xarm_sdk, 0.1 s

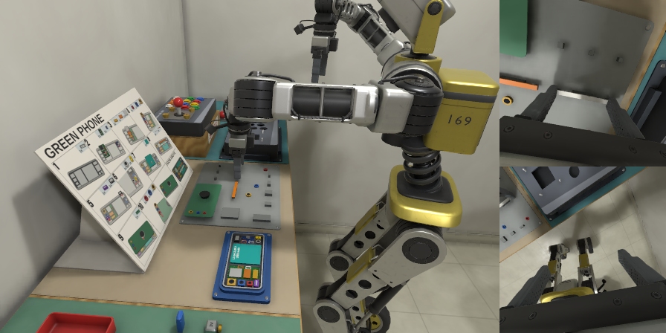R 299 -165 272, 0 0 -100, 0 -100 0, 110. L 468 87 21, 0 0 -100, 30 -95 0, 80. Base. Camera 118 894 496, 32 -82 -47, -93 -37 2
right.set_servo_cartesian([299.0, -165.4, 271.5, -180.0, 0.0, 0.0])
right.set_gripper_position(850)
left.set_servo_cartesian([468.5, 87.5, 21.5, 179.8, -0.1, 17.4])
left.set_gripper_position(619)
base.move(0.0, 0.0, 0.0)

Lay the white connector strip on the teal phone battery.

left.set_servo_cartesian([468.5, 87.5, 28.5, 179.8, -0.1, 17.4])
left.set_gripper_position(549)
base.move(-0.1, 0.0, 0.0)
